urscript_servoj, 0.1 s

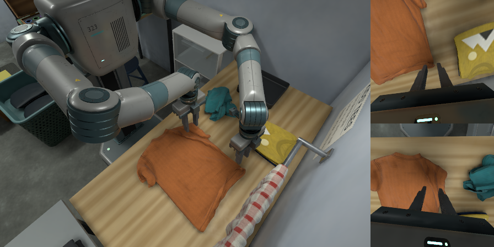R joints 97 9 -111 109 -95 69 -70, 510 45 883, 8 1 -100, 16 99 3, 41. L joints 86 14 -97 65 84 -77 44, 758 71 874, 11 1 -99, 16 99 2, 33. Torso joints 708. Base. Camera 825 -340 1608, -39 43 -82, 74 67 0
servoj([1.6974, 0.1498, -1.9440, 1.8941, -1.6572, 1.1976, -1.2285]) # right
rq_move(174) # right
servoj([1.4961, 0.2414, -1.6925, 1.1418, 1.4633, -1.3481, 0.7654]) # left
rq_move(190) # left
set_torso([0.708])
set_base([0.000, 0.000, 0.0000])

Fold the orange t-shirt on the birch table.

servoj([1.6800, 0.0841, -1.9429, 1.8763, -1.6528, 1.1992, -1.2863]) # right
servoj([1.4873, 0.2441, -1.6842, 1.1444, 1.4641, -1.3499, 0.8695]) # left
set_base([0.000, 0.000, -0.0003])
